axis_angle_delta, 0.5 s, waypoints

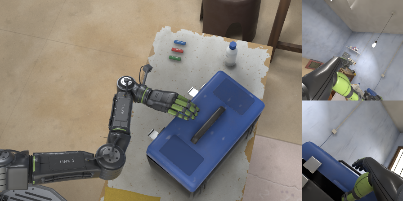R 444 -669 189, -12 -77 -63, -10 -62 78, 88, tips 15 -5 125, 21 98 126, 4 98 125, -13 99 122, -28 98 105. L 426 76 473, -1 -99 -13, -93 6 -37, 96, tips 15 12 123, 21 -106 124, 4 -106 125, -13 -107 122, -28 -104 102. Camera -253 -822 1586, 45 18 -88, 28 -96 -5

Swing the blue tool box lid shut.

right position: 0.2 0.7 -0.8; rotation: 0.71 0.07 -0.70 0.1; gripper: 8.3; thumb: 0.0 0.4 0.0; index: 0.0 -0.1 0.0; middle: 0.0 0.1 0.0; ring: 0.0 0.0 0.0; little: -0.1 -0.1 0.1
left position: 0.0 0.0 0.0; rotation: -0.78 -0.62 -0.04 0.1
